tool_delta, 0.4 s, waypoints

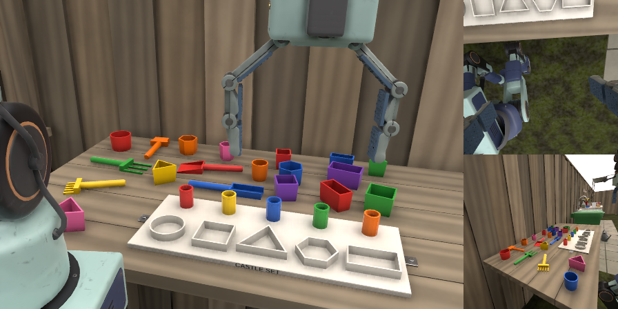R 81 171 405, -2 100 -4, 100 2 -6, 138. Base. Camera 1202, 0 39 92, 100 -1 0

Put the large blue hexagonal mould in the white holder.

R501500500500500500500 B575520400
